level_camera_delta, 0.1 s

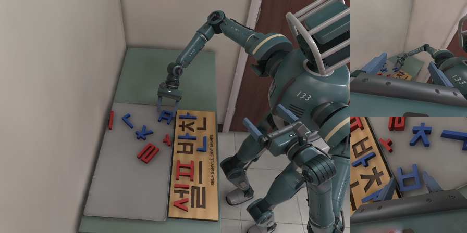R -21 1104 974, -19 80 -57, -94 1 33, 70. L 268 656 568, -45 7 89, 89 0 45, 110. Base. Camera 1946, 2 76 65, 100 -2 0

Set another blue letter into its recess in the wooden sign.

R502509500 L500500500 B500500500
